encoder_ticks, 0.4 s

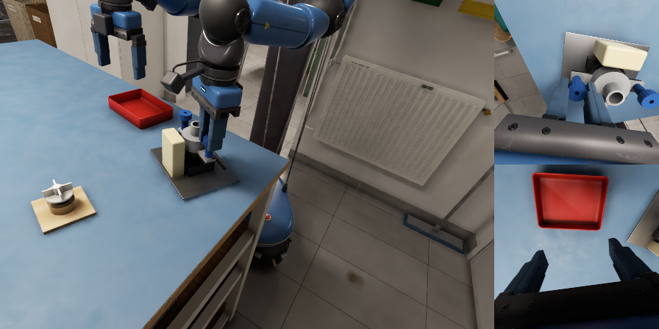R joints 1 18 96 0 -115 -1, 534 -226 150, 0 0 -100, 0 100 0, 94. L joints -16 34 64 0 -98 164, 614 66 112, 0 0 -100, -53 -85 0, 26. Torso joints 804. Base. Camera 1025 274 418, -76 -23 -61, -41 90 17
2063,2257,3142,2048,745,2033,94,1870,2436,2775,2047,935,3911,26,804,0,0,2048

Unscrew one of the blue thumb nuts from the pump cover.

2063,2257,3141,2048,745,2033,94,1868,2437,2773,2043,934,3538,36,805,0,0,2048
